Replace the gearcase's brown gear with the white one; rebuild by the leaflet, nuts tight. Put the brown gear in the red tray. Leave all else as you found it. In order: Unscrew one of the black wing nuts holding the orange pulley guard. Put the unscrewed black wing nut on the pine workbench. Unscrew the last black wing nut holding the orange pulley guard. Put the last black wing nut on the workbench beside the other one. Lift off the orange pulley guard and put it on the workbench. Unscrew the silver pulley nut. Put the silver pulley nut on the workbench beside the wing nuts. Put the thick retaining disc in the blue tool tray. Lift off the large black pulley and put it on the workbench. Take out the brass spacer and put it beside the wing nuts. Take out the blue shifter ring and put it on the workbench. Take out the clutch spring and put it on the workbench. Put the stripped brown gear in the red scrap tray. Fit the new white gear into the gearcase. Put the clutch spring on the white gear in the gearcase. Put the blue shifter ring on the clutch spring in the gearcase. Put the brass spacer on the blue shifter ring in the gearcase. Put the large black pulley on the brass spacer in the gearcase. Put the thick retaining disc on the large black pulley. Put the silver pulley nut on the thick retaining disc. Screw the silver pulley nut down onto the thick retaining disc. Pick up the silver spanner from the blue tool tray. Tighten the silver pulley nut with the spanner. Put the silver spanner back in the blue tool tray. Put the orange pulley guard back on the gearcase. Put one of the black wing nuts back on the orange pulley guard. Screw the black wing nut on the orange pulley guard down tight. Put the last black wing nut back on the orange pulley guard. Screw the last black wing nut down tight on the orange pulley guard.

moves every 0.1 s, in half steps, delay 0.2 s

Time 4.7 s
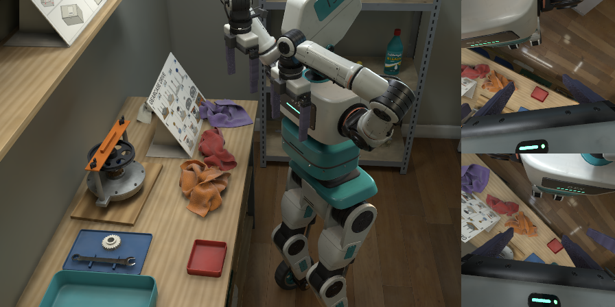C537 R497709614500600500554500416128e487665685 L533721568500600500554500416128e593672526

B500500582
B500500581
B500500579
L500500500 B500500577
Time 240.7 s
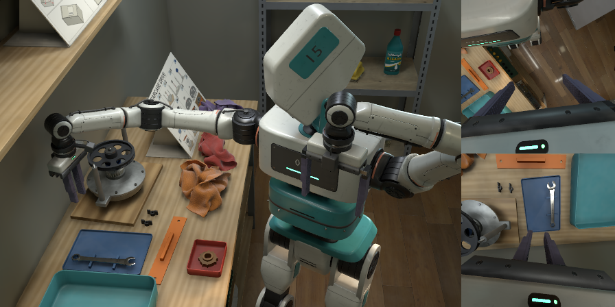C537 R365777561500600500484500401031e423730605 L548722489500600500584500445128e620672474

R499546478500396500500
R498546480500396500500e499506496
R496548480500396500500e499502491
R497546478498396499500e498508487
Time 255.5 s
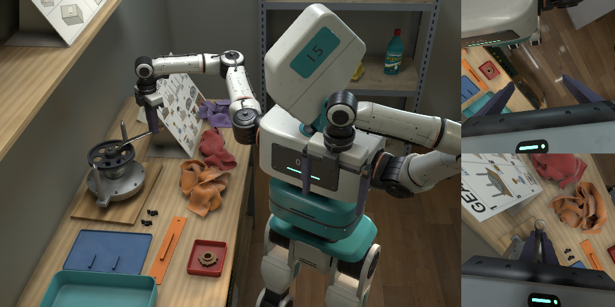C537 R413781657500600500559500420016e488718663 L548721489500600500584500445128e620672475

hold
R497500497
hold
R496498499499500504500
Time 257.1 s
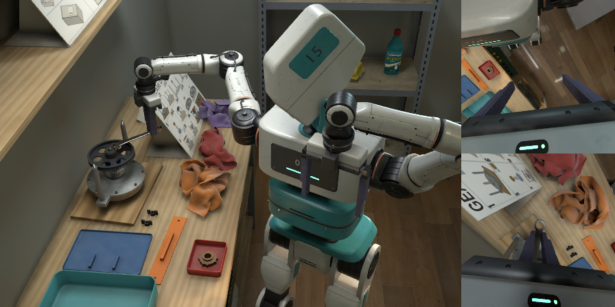C537 R411781655499600500555500417016e486718663 L548722489500600500584500445128e620672475

R492500491
R492500491
R492498491
R492498491
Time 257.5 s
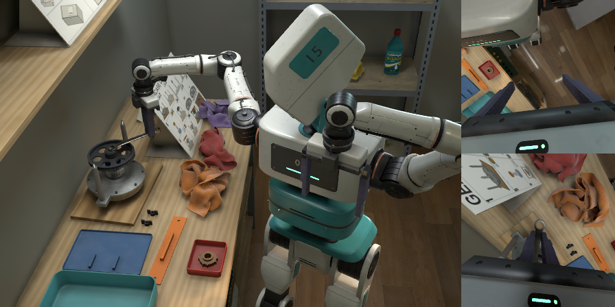C537 R409781653498600499555500417016e485718663 L548722489500600500584500445128e620672475

R496500494
hold
hold
R504500482500512500500
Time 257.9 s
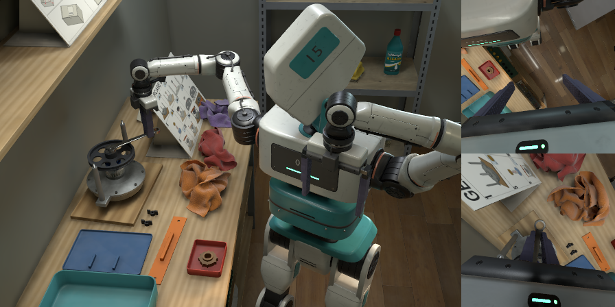C537 R409781653499600500555500416016e484718663 L548721489500600500584500445128e620672475

R513500468500524500500
R515500461499530502500
R515500456499532502500
R514500454497532501500
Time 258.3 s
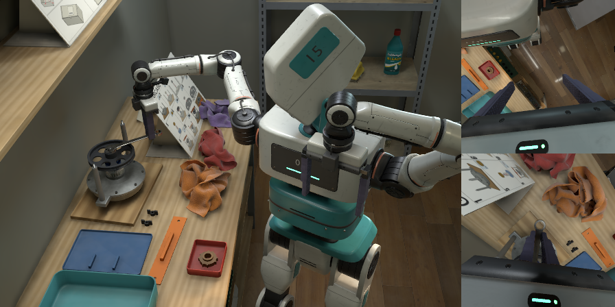C537 R412781648499600500542501409016e486717663 L548721489500600500584500445128e620672475

R510500453497532501500
R507500454497532501500
R505500453497532501500e494498498
R503500453497532501500e490502499
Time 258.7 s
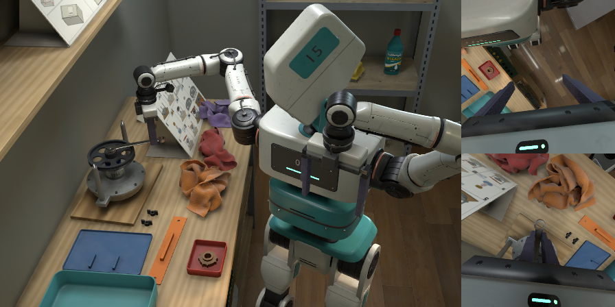C537 R415781639499600501519501402016e487715663 L548721489500600500584500445128e620672475

R501500454497530501500
R497500453497530501500
R495500452497532501500
R493502453499530502500
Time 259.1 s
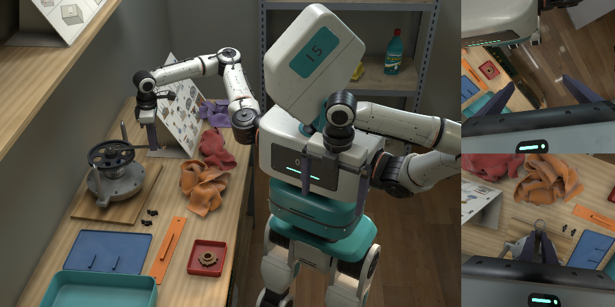C537 R416781630499600501496501400016e484714662 L548721490500600500584500445128e620672474

R492502455499530502500
R490502456497530501500
R488500456497530501500
R486500455497530501500
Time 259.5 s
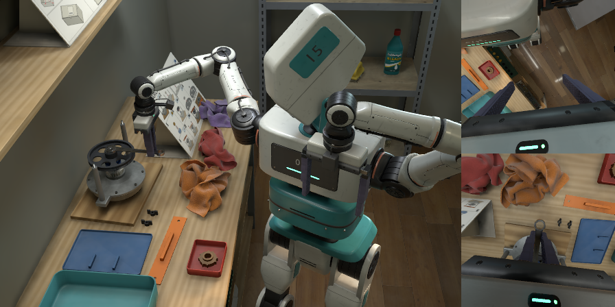C537 R415781622499600502475502403016e479712660 L548721489500600500584500445128e620672474

R483500456497530501500
R481500457497530501500
R478500459497530501500
R477500461497530501500
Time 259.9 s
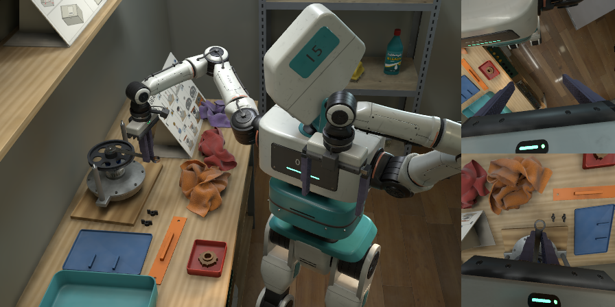C537 R412781614499600502456502410016e472711658 L548721490500600500584500445128e620672474

R476500460496530501500e465508486
R473500461496530501500e465510486
R472500463497530501500e465506484
R472500465497528503500
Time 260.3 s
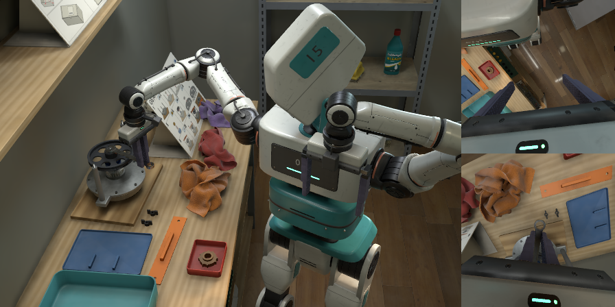C537 R408781608500600503439502421016e465712655 L548721490500600500584500445128e620672474

R469500466497528503500
R467500468497530503500
R467500468497530503500
R467500472497528503500
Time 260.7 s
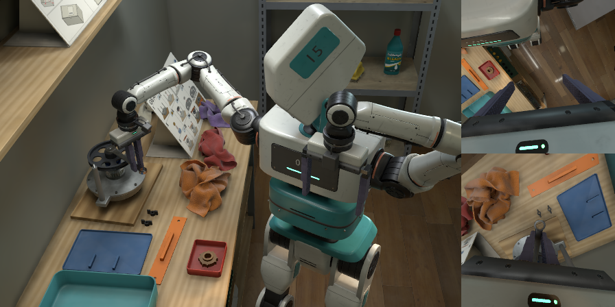C537 R404781603500600503425502433016e458712651 L548721490500600500584500445128e620672475

R469500474497526503500
R477500481
hold
R487500489
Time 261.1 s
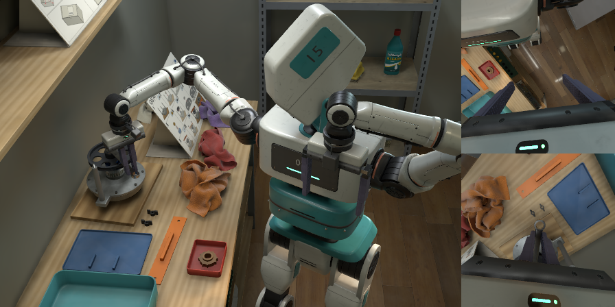C537 R400781599501600503417502444016e454713648 L548721490500600500584500445128e620672475

hold
R491500490
R499498497495498502500
R507492504495490502500
R509470505497490503500
R504448501499490502500
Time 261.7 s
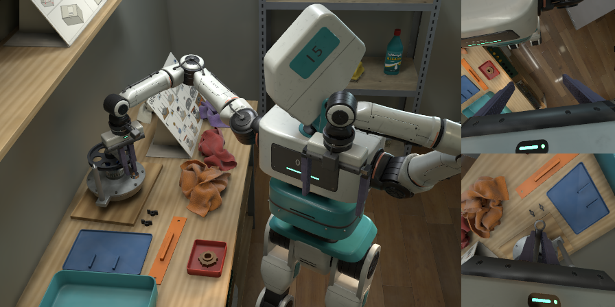C537 R400781599500600502418501442016e456713650 L548722489500600500584500445128e620672475

R495438490502476501500
R484440478502454501500
R474458466500428500500e453526471
R469482455500408500500e443532462
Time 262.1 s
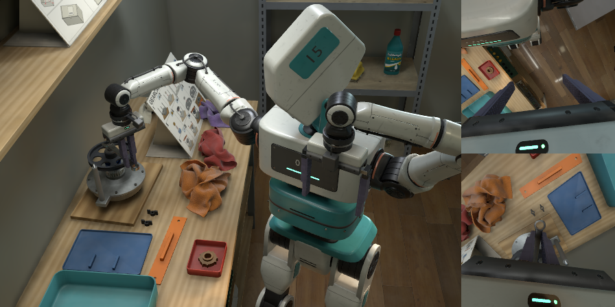C537 R400770598499600501428500430016e454713648 L548721489500600500584500445128e620672475

R465500448502400501500
R465512448502398501500
R467530449501396503500
R465548448499396502500
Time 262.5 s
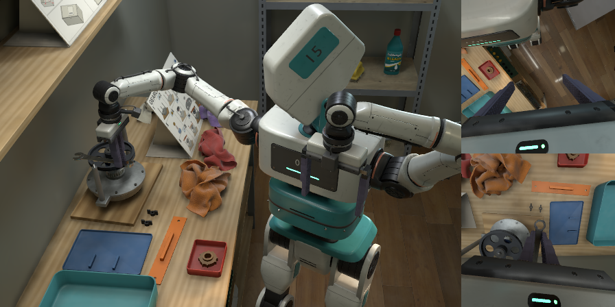C537 R393766588499600500490500400016e442720639 L548722489500600500584500445128e620672475

R465560448499398502500
R466564450499398502500
R466562450499396504500
R467562449499396504500
